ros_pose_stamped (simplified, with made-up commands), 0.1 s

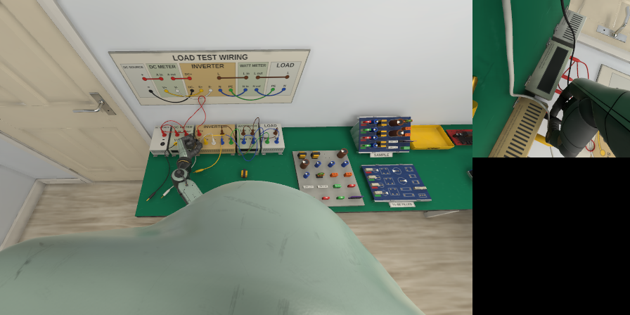R 563 347 74, 88 -38 -28, 40 92 1, 0, tips 19 48 128, 24 71 131, 8 54 75, -14 52 67. Base. Head 15 61. Camera 91 16 884, 46 12 -88, 26 -97 0
pose: {position: {x: 0.5630, y: 0.3469, z: 0.0738}, orientation: {x: 0.167, y: 0.782, z: -0.118, w: 0.589}}
gripper: {position: 0.0000}
thumb: {thumb_x: 0.0189, thumb_y: 0.0485, thumb_z: 0.1278}
index: {index_x: 0.0241, index_y: 0.0706, index_z: 0.1313}
middle: {middle_x: 0.0082, middle_y: 0.0541, middle_z: 0.0754}
ring: {ring_x: -0.0135, ring_y: 0.0521, ring_z: 0.0669}
base: {forward: 0.0000, left: 0.0000, turn_left: 0.000}
head: {pan: 0.263, tilt: 1.072}

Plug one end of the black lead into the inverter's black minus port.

pose: {position: {x: 0.5633, y: 0.3460, z: 0.0727}, orientation: {x: 0.164, y: 0.780, z: -0.121, w: 0.591}}
thumb: {thumb_x: 0.0239, thumb_y: 0.0544, thumb_z: 0.1233}
index: {index_x: 0.0266, index_y: 0.0600, index_z: 0.1248}
middle: {middle_x: 0.0082, middle_y: 0.0540, middle_z: 0.0820}
ring: {ring_x: -0.0135, ring_y: 0.0495, ring_z: 0.0735}
base: {forward: -0.0001, left: 0.0000, turn_left: 0.000}
head: {pan: 0.265, tilt: 1.072}
